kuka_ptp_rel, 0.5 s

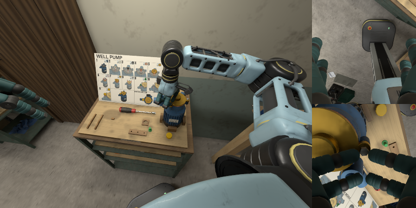R joints 92 60 -83 119 95 -97 -63, 413 -217 1010, 0 0 -100, -54 84 0, 9, tips 19 -12 109, 19 13 109, -19 10 108, -19 -9 108. L joints 152 49 -116 109 -46 101 -35, 362 196 1205, 0 0 -100, 0 -100 0, 112, tips 19 66 131, 19 -66 131, -19 -66 131, -19 66 131. Torso joints 693. Base. Head -24 49. Camera 125 -32 1391, 60 -27 -75, -41 -91 0

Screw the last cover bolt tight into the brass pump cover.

R: PTP_REL {A1 -0.81, A2 1.53, A3 1.24, A4 4.57, A5 0.30, A6 -0.18, A7 -56.48}
R: GRIP(12.5)
R: SET_middle({middle_x 0.0, middle_y 1.5, middle_z 1.5})
R: SET_ring({ring_x 0.0, ring_y -1.1, ring_z 0.5})
L: PTP_REL {A1 0.00, A2 -0.03, A3 0.01, A4 -0.06, A5 0.01, A6 0.02, A7 -0.01}
